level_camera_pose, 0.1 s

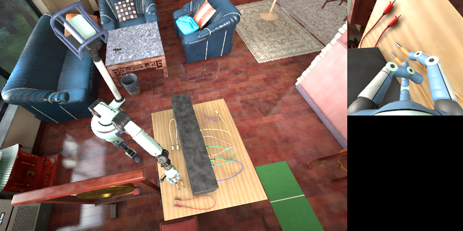R -99 1213 156, 27 80 -53, -36 60 72, 24, tips 0 28 103, 13 8 146, -14 8 146. Base. Camera 1254, -8 86 51, 100 9 0
R475803289527580447464560572024t500500500i500500500m500500500 B500500500

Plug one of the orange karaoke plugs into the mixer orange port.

R476806288527580447464560572024m500501500
